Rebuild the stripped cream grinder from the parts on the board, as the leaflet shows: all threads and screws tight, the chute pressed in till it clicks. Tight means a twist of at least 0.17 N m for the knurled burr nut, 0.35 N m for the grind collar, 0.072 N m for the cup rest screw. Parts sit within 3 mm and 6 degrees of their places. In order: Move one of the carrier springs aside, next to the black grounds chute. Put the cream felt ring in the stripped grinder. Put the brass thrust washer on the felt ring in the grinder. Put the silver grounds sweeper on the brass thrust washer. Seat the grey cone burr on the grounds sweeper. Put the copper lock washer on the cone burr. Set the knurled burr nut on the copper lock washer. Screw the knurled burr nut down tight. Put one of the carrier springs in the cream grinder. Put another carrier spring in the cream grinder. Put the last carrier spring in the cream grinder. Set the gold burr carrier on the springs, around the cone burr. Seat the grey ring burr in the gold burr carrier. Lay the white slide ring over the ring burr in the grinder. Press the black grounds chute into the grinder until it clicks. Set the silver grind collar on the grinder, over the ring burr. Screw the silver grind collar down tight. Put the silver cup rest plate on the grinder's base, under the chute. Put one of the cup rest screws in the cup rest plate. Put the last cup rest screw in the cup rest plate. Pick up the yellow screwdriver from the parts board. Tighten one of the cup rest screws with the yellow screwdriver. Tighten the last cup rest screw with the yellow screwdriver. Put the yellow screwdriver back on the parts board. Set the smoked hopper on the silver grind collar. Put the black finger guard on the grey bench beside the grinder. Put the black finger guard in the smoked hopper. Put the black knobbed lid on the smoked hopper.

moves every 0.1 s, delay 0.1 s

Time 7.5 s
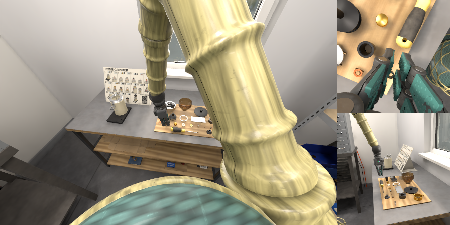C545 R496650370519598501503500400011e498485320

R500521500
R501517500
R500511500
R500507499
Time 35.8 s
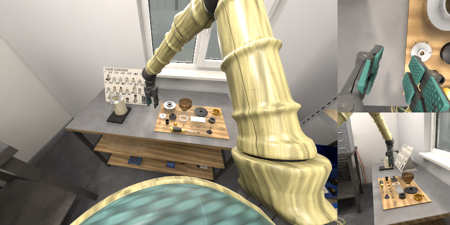C545 R477639405499600500587501450044e537495345

R538529496500516499500
R529529497500505499503
R519524498
R511515499
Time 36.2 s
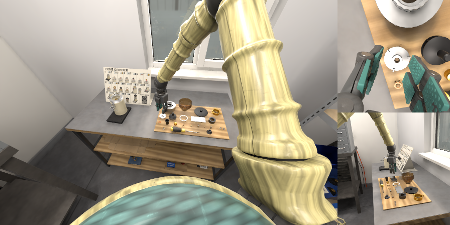C545 R490651404500600500579500438047e539497347

R504506499
R501502499500500500500
hold
hold
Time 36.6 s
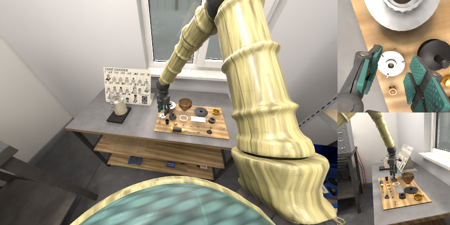C545 R492653404500600500579500438047e539498348

hold
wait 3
R499500500
hold
hold
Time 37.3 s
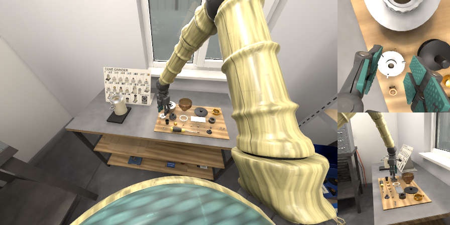C545 R491653404500600500579500438047e539498348

hold
R499505500500500500488
R499511500
R499514500
R500513500
